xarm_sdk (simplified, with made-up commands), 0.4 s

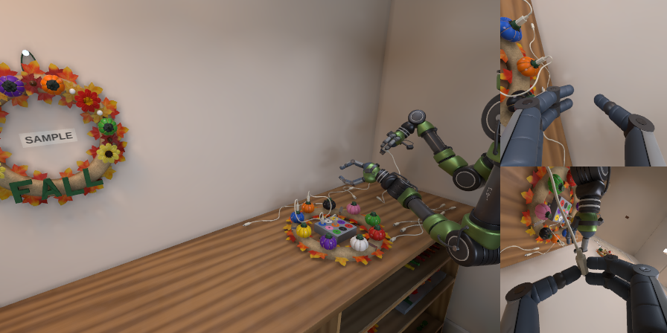R 593 -78 306, -2 95 -31, -54 25 80, 5, tips 0 -12 129, 12 11 130, -12 9 130. L 638 130 219, 86 49 -15, 36 -36 86, 30, tips 0 24 145, 12 -23 146, -12 -23 147. Base. Camera -94 1071 630, 81 -49 -31, -53 -85 -3
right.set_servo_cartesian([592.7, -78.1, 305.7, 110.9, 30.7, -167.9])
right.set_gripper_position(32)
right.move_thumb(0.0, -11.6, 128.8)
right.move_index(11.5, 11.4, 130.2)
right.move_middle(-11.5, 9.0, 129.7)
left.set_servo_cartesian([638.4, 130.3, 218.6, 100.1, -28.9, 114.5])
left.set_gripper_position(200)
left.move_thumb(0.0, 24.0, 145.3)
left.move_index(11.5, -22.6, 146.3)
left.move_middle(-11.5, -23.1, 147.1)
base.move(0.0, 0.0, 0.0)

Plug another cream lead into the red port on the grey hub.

right.set_servo_cartesian([613.6, -32.5, 219.6, 106.7, 12.6, -166.4])
right.set_gripper_position(0)
right.move_thumb(0.0, -4.1, 125.0)
right.move_index(11.5, 3.4, 125.2)
right.move_middle(-11.5, 0.1, 122.9)
left.set_servo_cartesian([599.5, 77.9, 204.3, 102.3, -39.8, 108.4])
left.move_thumb(0.0, 24.8, 145.4)
left.move_index(11.5, -22.5, 146.3)
left.move_middle(-11.5, -23.0, 147.2)
base.move(0.1, -0.1, 0.0)
